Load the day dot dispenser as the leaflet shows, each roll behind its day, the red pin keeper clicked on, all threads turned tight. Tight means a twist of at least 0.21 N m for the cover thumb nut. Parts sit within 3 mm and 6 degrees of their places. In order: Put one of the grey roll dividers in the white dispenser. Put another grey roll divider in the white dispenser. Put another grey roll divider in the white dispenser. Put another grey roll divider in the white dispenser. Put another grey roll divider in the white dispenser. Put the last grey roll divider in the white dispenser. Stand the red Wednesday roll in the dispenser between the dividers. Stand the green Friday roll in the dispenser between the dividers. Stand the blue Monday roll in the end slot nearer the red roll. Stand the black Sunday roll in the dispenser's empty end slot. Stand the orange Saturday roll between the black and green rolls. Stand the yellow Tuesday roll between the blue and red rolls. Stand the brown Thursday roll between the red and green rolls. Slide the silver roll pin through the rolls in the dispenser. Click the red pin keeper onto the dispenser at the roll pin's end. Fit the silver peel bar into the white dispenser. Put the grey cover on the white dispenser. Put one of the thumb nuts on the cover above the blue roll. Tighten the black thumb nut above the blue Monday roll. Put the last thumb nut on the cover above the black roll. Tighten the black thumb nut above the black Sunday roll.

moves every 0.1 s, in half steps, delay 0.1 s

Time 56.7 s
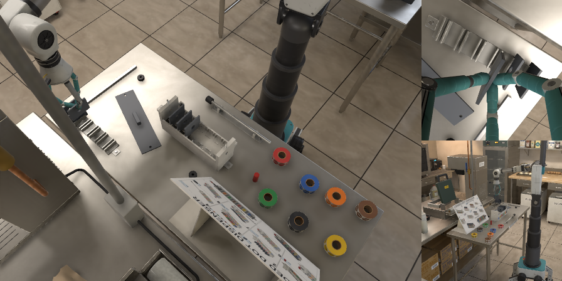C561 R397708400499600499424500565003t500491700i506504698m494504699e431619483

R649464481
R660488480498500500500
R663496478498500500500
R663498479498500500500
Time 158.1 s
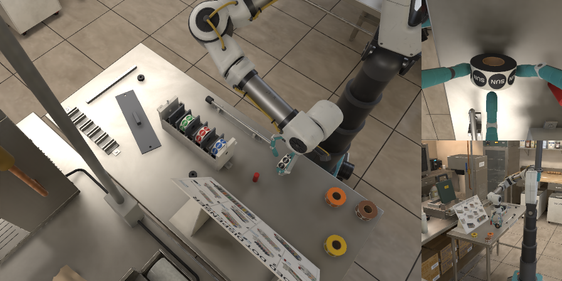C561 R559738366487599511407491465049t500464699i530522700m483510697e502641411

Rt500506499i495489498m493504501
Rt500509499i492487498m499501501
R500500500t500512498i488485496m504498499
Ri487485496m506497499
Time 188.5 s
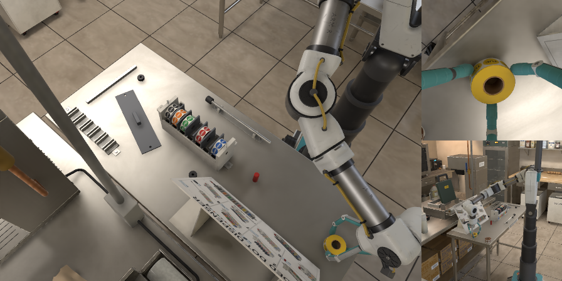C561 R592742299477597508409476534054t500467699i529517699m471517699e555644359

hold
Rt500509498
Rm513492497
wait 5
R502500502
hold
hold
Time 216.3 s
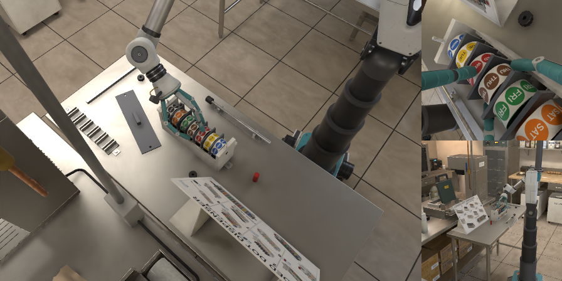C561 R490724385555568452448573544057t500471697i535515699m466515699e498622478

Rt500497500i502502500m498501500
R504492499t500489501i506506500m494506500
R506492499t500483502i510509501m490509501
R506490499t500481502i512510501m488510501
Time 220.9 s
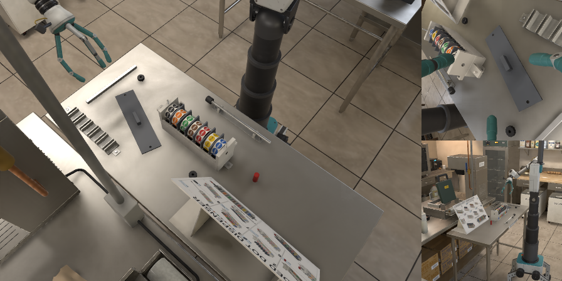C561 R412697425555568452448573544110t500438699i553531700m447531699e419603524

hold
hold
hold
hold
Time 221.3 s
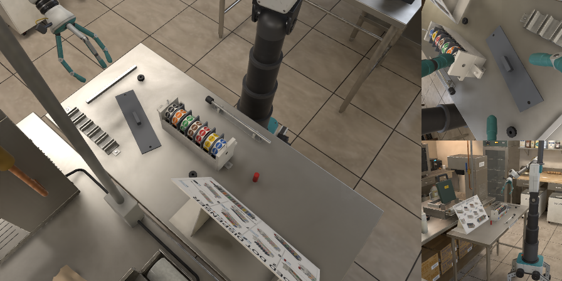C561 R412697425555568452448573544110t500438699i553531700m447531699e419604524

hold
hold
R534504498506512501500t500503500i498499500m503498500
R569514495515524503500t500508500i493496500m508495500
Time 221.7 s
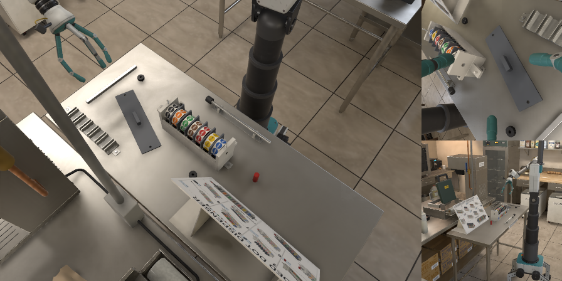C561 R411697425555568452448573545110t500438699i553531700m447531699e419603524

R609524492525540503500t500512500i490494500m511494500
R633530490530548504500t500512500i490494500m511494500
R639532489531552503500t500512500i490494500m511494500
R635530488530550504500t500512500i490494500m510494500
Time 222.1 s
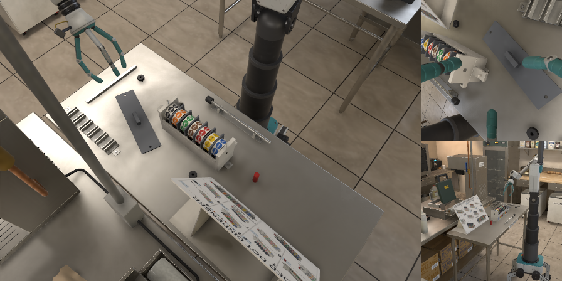C561 R429703423543576451461564566083t500452700i542524700m459524699e421592527

R616524488525544503500t500512500i490494500m510494500
R595520487521536501500t500512500i489494500m510494500
R579516488516528500500t500512500i489494500m510494500e483500461
R574516490516524500500t500511500i489494500m510494500e482516467
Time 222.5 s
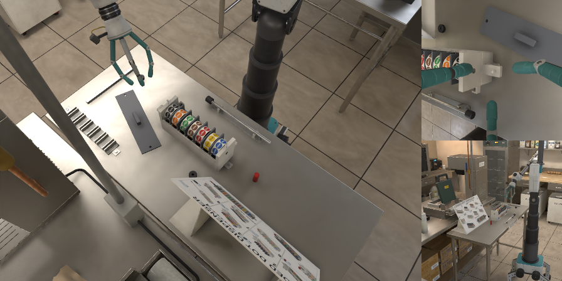C561 R447708421530584454479553582052t500469700i529517700m472516699e419588521

R576516491516524500500t500503499i496497499m504498499e485540479
R578518493518528500500t500508498i491494497m509495498e494592512
R576518491519530502500t500501500i499499500m501500500
R574520490519532504500t500504499i495497499m504497499e523684540
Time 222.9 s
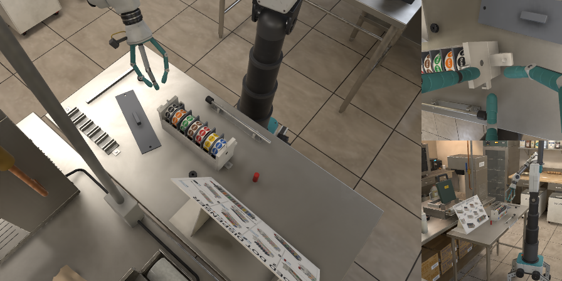C561 R460711420524588459492544589029t500479698i519510698m482510698e418603521

R582522490522536505500t500498501i502501501m498501501e531696509
R603528485526542504500i501501501e536708461
R625532480532548505500e537712408
R638534477534552505500e543698355
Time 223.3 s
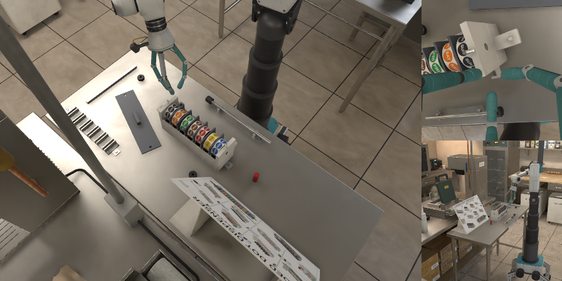C561 R474716419514593466512532594032t500478699i520511699m481511699e424640517

R644534476536554506500e563686326
R647534477536556506500e591670322
R645534480536556504500e600636324
R636532484532552505500e587588333
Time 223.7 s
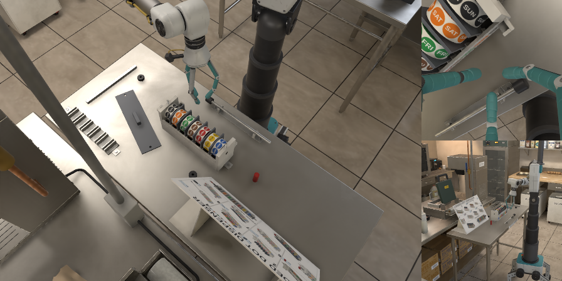C561 R498723415504599484542513590032t500478699i520511700m481511699e438672485

R614532487528544504500e565546354
R578532491519530504500e537514399
R544530496513518501500e512498444
R521518501e497492478
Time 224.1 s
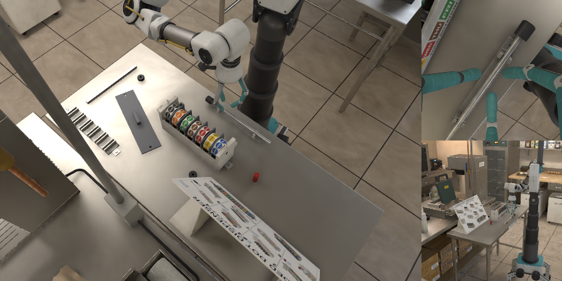C561 R516729413499600498563502578032t500478699i520511700m481511699e447678464

hold
hold
hold
hold
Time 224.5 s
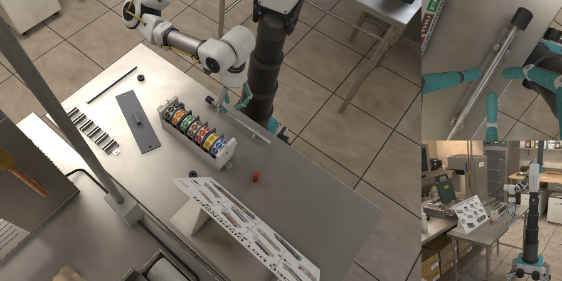C561 R518731413500600500565500576032t500478699i520511700m481511699e446677463

hold
R500498500
hold
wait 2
R504516501e490492500
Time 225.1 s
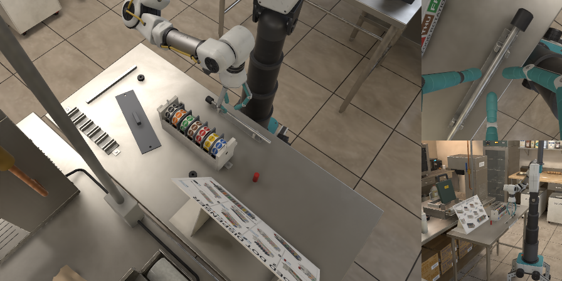C561 R517731413500600500564500576032t500478699i520511700m481511699e446677463

R504532501e485486497
R504542501e486488501
R502540502e491494506
R502534502
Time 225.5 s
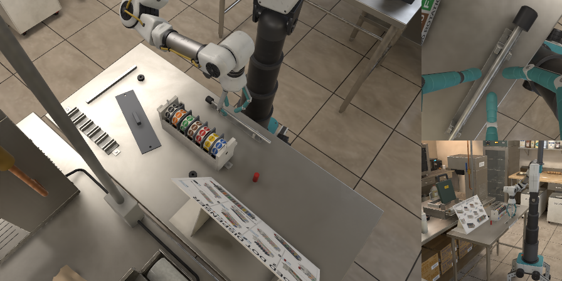C561 R517738413500600500565500576032t500478699i520511700m481511699e445676463

R502528502
R502516502
hold
hold
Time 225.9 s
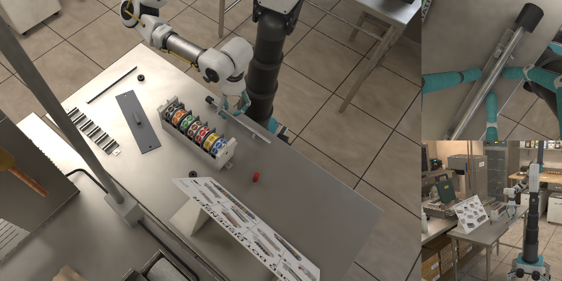C561 R517741413500600500564500576032t500478699i520511700m481511699e445676464

hold
Rt500502500i497499500m501499500
Rt500508500i492496500m506496500
Rt500511500i490494500m509495500
Rt500501500i497498499m502499500
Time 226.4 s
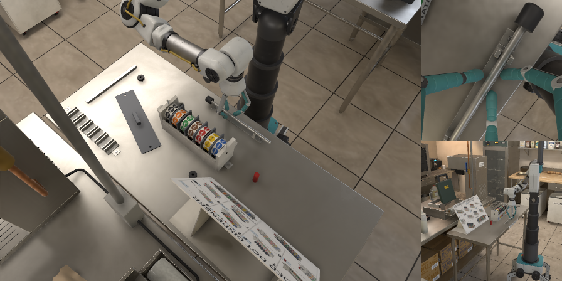C561 R517741413500600500564500576018t500485699i513508700m486508699e445676464

Rt500506498i492495497m508496498
Rt500509497i489494496m510494496
Rm510494497
hold
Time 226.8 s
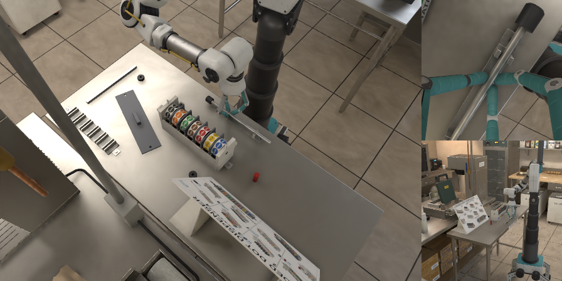C561 R517741413500600500564500576006t500488698i505505698m493506697e445676464

hold
hold
R504466499e491488488
R504432499e477468460
R504398499e463440428
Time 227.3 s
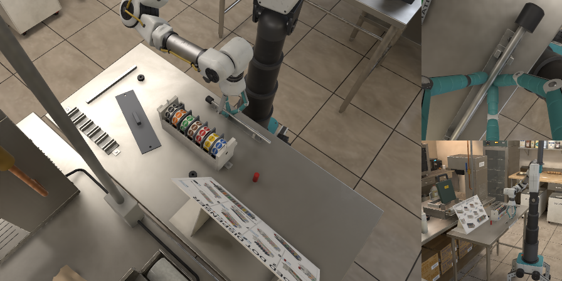C561 R517739413500600500565500576006t500488699i505505698m494505698e444674461

R502382502e455418408
R498372502e453400402
R491372506e451384409
R470382511e438372442
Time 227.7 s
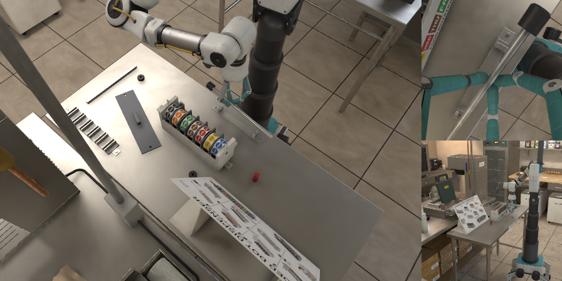C561 R517719413500600499564501576006t500488699i504505697m494505698e436659445

R445396519e427382494
R416426527e417404560
R395454534e415422614
R383478537e419428648
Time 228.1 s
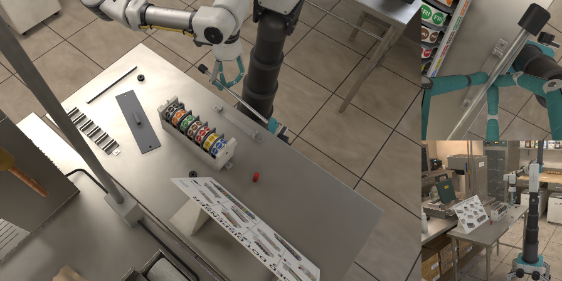C561 R507702416500600499564500576006t500488699i504505697m494505698e423641450

R379488538
R381494535
R381496535500500502500
R381496535
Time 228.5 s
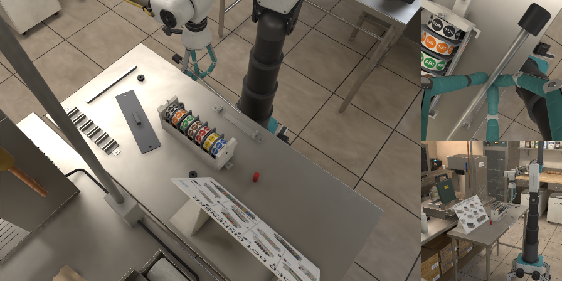C561 R485701423500600500564500576006t500488699i504505697m494505698e413629478

R381496535
R381496535
R381496535
R381496535
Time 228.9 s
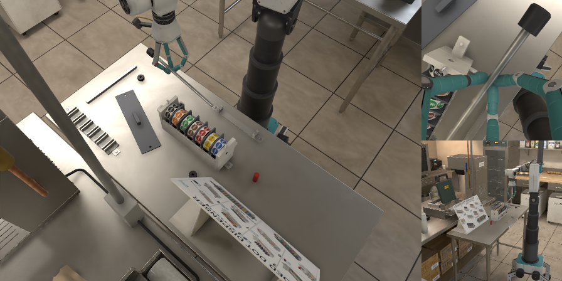C561 R463701430500600500564500576006t500488699i504505697m494505698e413617503

R381498535
R381502535
R384514532
R398538529
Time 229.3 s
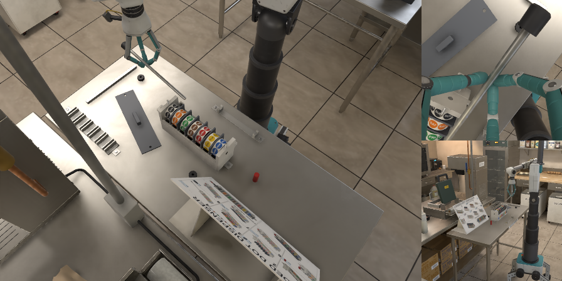C561 R442701436500600500564500576006t500488699i504505697m494505698e417607519

R415566525
R444590517
R470604511
R491598504498500502500
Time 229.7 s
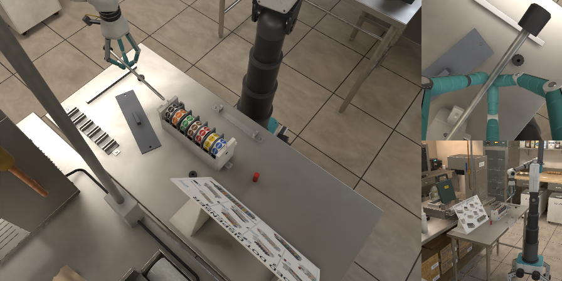C561 R428714440500600500565500576006t500488699i504505697m494505698e418608521

R498580502
R502546502
R504520501
hold
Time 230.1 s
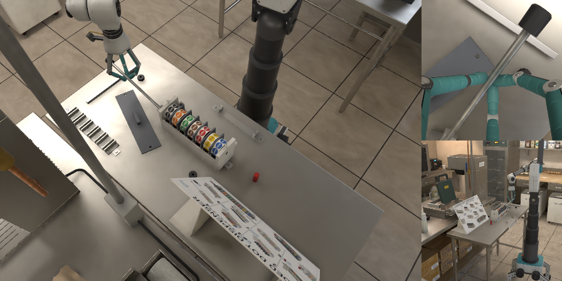C561 R427727441500600500565500576005t500488699i504505697m494505698e417611518

hold
hold
hold
hold
R504496501497498495500
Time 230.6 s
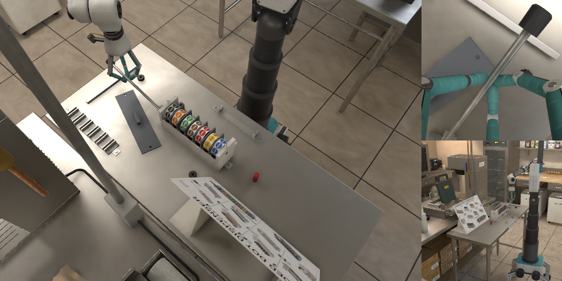C561 R427727440499600500565501576005t500488699i504505697m494505698e417612518

R504496501494496491500
R503496503491494488500
R503496503489494488500
R503496503489496488500
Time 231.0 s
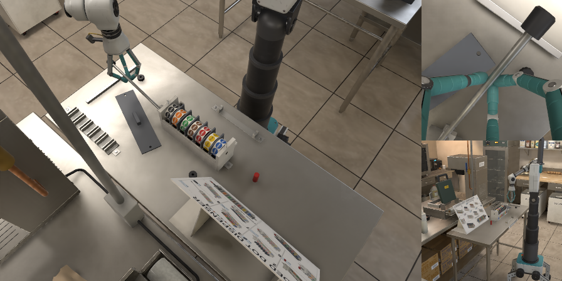C561 R427727440506600495562500578005t500488699i504505697m494505698e418610520

R504496501489496488500
hold
R502498502495498497500
hold
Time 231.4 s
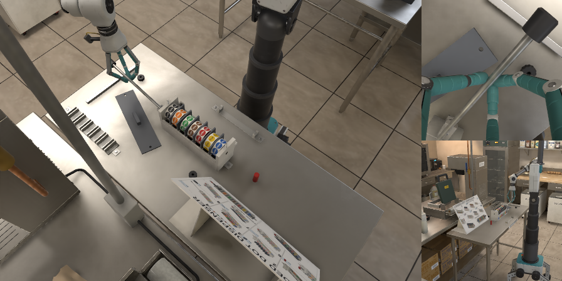C561 R428727440511599491561501579005t500488699i504505697m494505698e418608522

hold
R504496499
hold
hold
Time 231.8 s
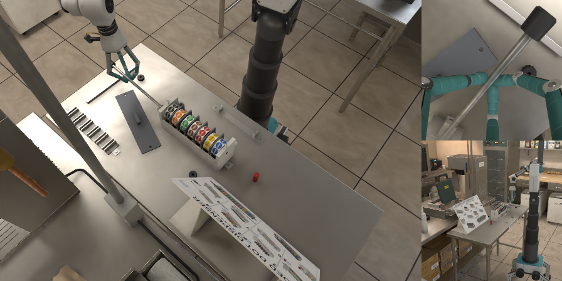C561 R428727440511599490561501579005t500488699i504505697m494505698e418608522

hold
R504494499
hold
hold
R504496501
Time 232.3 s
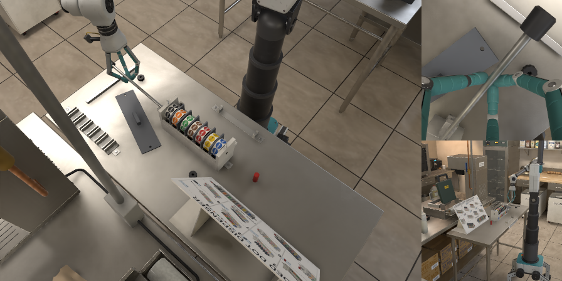C561 R428727440511599490561501579005t500488699i504505697m494505698e418608522

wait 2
R504498501497500495500
R503500503492500490500
R501500504489500486500
R499498504489498488500
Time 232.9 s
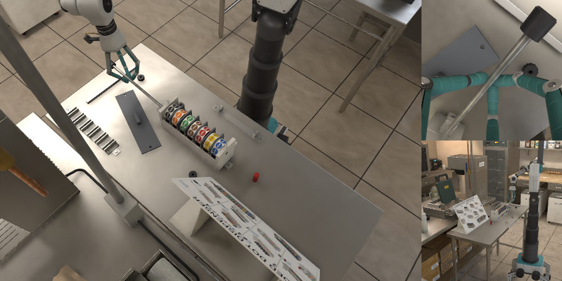C561 R428728440516598487561501579005t500488698i504505697m494505698e419607524

R498496502492498492500
hold
hold
hold
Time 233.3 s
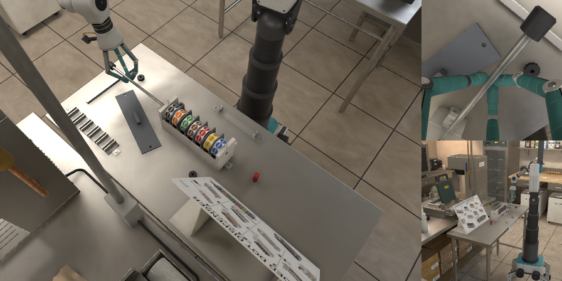C561 R428727440519597483560502580005t500488698i504505697m494505698e420606525

hold
hold
hold
R502498502
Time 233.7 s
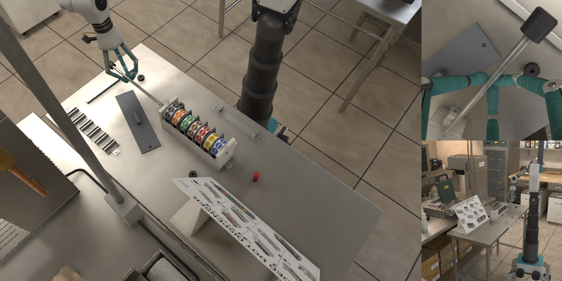C561 R428727440519597483560502580005t500488698i504505697m494505698e420606525

hold
hold
R504496501
hold
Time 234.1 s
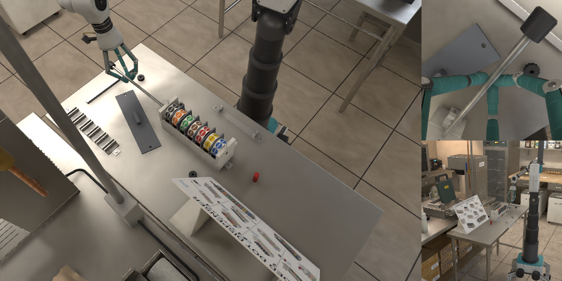C561 R428728440519597483560502580005t500488698i504505697m494505698e420606525

hold
R506496499498500498500
R507496496497500497500
R507496496495500495500
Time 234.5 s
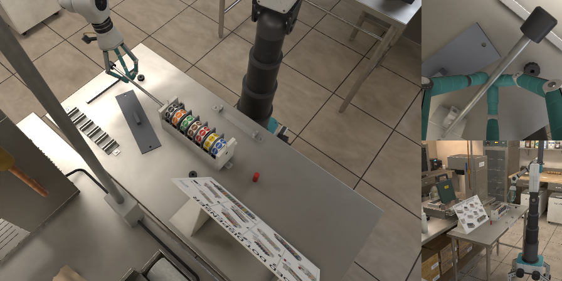C561 R428728440520596483560502580005t500488698i504505697m494505698e420606525

R509496494495500495500
R511496493
R513496493
R514496491
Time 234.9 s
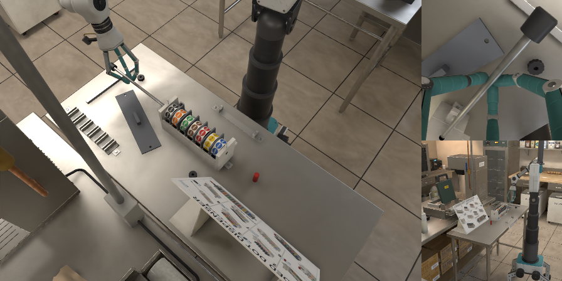C561 R429728439522595481560502580005t500488698i504505697m494505698e420606525

R514496491
R514496491
R515496493
hold
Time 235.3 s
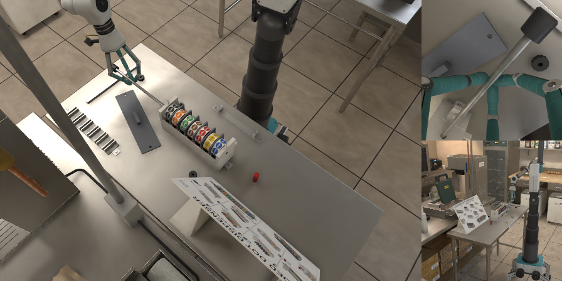C561 R431728437522595480560502580005t500488698i504505697m494505698e419607524

R508496498
hold
R504496499
hold
R506496499
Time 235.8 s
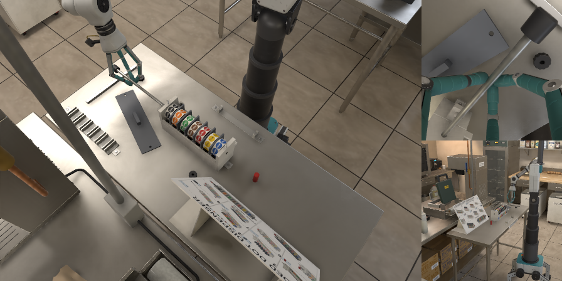C561 R432728437522595480560502580005t500488698i504505697m494505698e419607524

R515496493
R525496484
R530498477
R532500476498500498500
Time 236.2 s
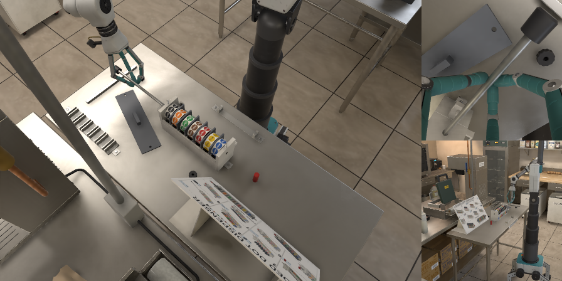C561 R435727434522595480560502580005t500488698i504505697m494505698e419608522

R523512485494500491500
R513524495488500484500
R504532501483500479500
R500532502483500481500
